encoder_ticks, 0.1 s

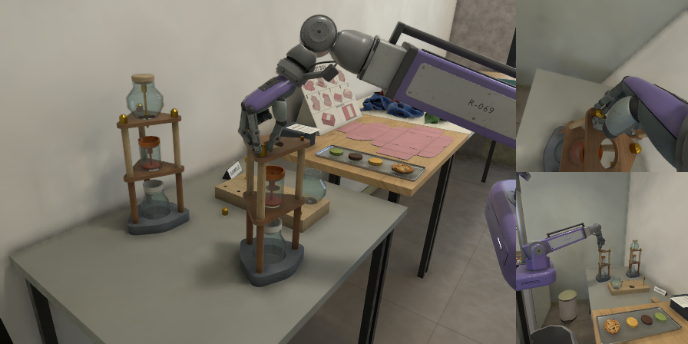R joints -9 109 34 19 -77 -30, 606 163 329, 0 0 -100, 76 65 0, 12, tips 15 33 122, 24 60 122, 6 60 123, -8 29 64, -17 31 56. Torso joints 602. Base. Camera 355 849 587, 32 -86 -40, -93 -36 2
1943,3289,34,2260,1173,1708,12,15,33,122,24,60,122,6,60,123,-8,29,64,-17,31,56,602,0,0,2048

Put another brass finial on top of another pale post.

1943,3289,35,2260,1172,1708,11,15,32,122,24,60,122,6,60,123,-8,29,64,-16,31,58,602,0,0,2048
